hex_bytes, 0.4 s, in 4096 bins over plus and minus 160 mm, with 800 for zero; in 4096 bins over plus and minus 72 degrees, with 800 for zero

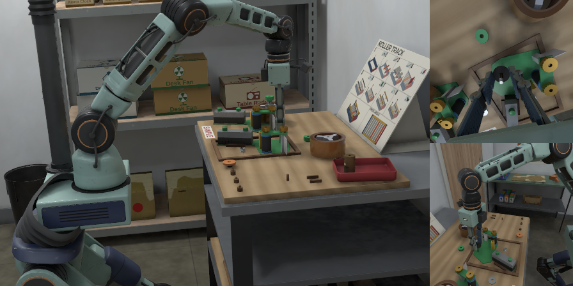R 166 530 1810, 1 100 0, -8 0 -100, 34. Base. Camera 614, -2 31 95, 100 5 0

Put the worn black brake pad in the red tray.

8588665B4800804809CB2800800800
